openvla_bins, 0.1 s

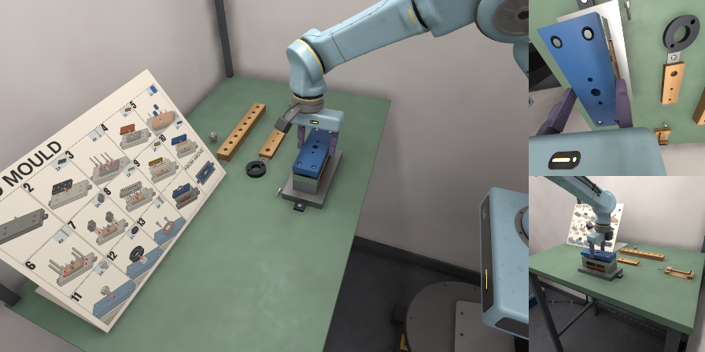R 90 -75 726, 0 80 60, -92 -24 32, 61. Camera 570, -6 -70 -71

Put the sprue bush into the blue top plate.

128 127 127 128 128 128 251
